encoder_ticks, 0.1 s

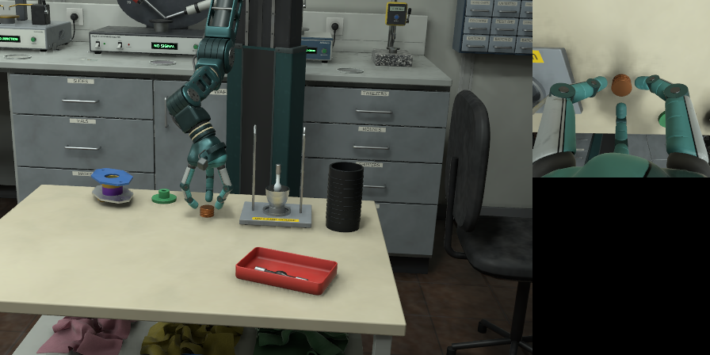R joints -14 27 52 40 -71 98, 509 177 38, -1 0 -100, -8 -100 0, 48, tips 0 -33 152, 28 16 152, -28 16 152. Torso joints 713. Base. Camera 1868 1031 602, -85 -44 -30, -46 89 3
1888,2358,2645,2506,1244,3162,48,0,-33,152,28,16,152,-28,16,152,713,0,0,2048

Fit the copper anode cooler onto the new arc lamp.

1888,2375,2565,2522,1296,3115,48,0,-32,152,28,16,153,-27,16,152,713,0,0,2048
